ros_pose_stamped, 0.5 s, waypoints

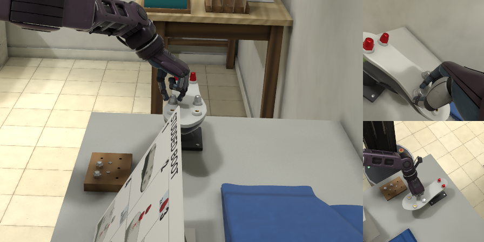R 586 -88 967, 1 0 -100, 100 0 1, 10, tips 13 23 105, 13 54 105, 6 38 58, -8 34 53, -18 34 48. Base. Camera 583 -1344 1499, 2 90 -43, 100 0 4
pose: {position: {x: 0.5860, y: -0.0882, z: 0.9668}, orientation: {x: 0.707, y: 0.707, z: 0.004, w: 0.001}}
gripper: {position: 0.0097}
thumb: {thumb_x: 0.0130, thumb_y: 0.0235, thumb_z: 0.1049}
index: {index_x: 0.0127, index_y: 0.0540, index_z: 0.1055}
middle: {middle_x: 0.0058, middle_y: 0.0375, middle_z: 0.0580}
ring: {ring_x: -0.0080, ring_y: 0.0339, ring_z: 0.0534}
little: {little_x: -0.0180, little_y: 0.0337, little_z: 0.0475}
base: {forward: 0.0000, left: 0.0000, turn_left: 0.000}

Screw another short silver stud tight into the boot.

pose: {position: {x: 0.5861, y: -0.0879, z: 0.9672}, orientation: {x: 0.707, y: 0.707, z: 0.004, w: 0.002}}
gripper: {position: 0.0000}
thumb: {thumb_x: 0.0044, thumb_y: 0.0335, thumb_z: 0.1046}
index: {index_x: 0.0224, index_y: 0.0448, index_z: 0.1046}
middle: {middle_x: 0.0057, middle_y: 0.0375, middle_z: 0.0572}
ring: {ring_x: -0.0081, ring_y: 0.0339, ring_z: 0.0531}
little: {little_x: -0.0178, little_y: 0.0337, little_z: 0.0476}
base: {forward: -0.0002, left: -0.0001, turn_left: 0.000}
